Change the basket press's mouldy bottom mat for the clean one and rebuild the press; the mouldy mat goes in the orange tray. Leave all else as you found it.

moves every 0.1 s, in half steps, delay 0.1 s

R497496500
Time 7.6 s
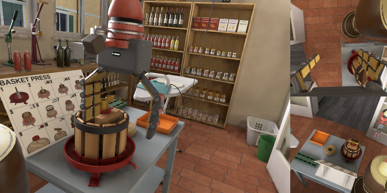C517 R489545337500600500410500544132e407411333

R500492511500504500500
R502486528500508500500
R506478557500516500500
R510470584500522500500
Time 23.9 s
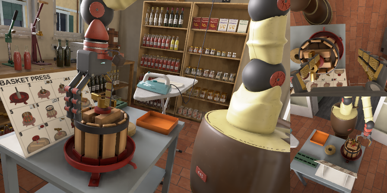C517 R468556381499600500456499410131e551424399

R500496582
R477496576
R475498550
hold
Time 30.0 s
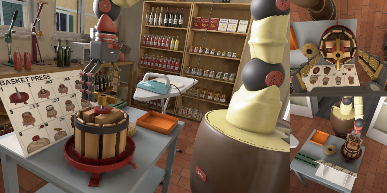C517 R467550403500600500456500410132e554422408

R503496500
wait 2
R503496503500502500460
R503496503500504500460
R503496503500504500460
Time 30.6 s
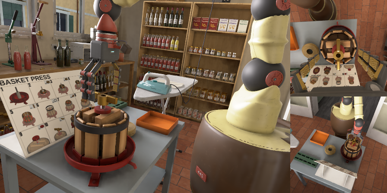C517 R467550403500600500455500411132e554422408

hold
hold
R501496499500500500460
R501496499500500500460
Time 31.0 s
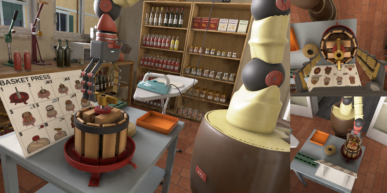C517 R467550403500600500454500411118e554422408

R503498500500500500460
R501498501500500500460
R501498501500500500460
R503496500500500500460
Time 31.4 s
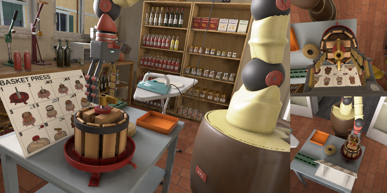C517 R467550403500600500454500411082e554422408

R503496500500500500460
R503496500500500500460
R503496500501500501460
R503498500501500501460
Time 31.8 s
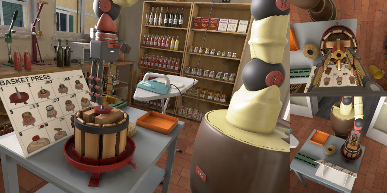C517 R467550403500600500454500411041e554422408

R503498500499500501460
hold
hold
hold
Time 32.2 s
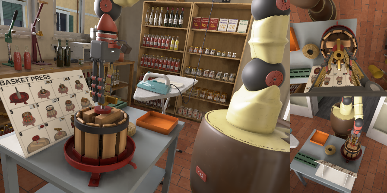C517 R467550403500600500454500411036e555421408

hold
R503474500
R497452500500502500500
R472444496500506500500
R444460492500510500500
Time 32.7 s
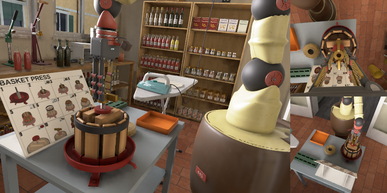C517 R466544403500600500453500412035e556420408

R420496487500512500500
R409530487500514500500
R404554488501514501500
R401562488500514503500
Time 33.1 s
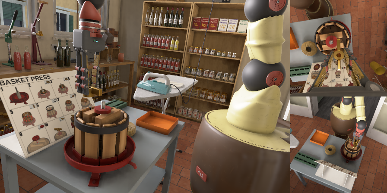C517 R450546401501600500446501416035e540429406

R407572488500514503500
R416582488500514503500
R427594489500512503500
R438600489500510506500
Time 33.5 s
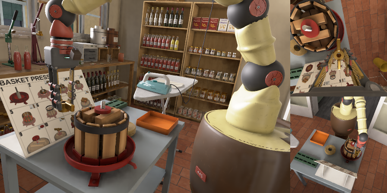C517 R431563398502600500438501422035e521445405

R458604493500508506500
R477602496
R493588498
R499574499
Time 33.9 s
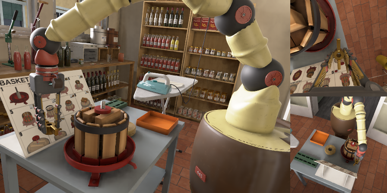C517 R422585397500600500434500425035e511459404

R501566499
R504564499500500500500
R503550500
R503532500
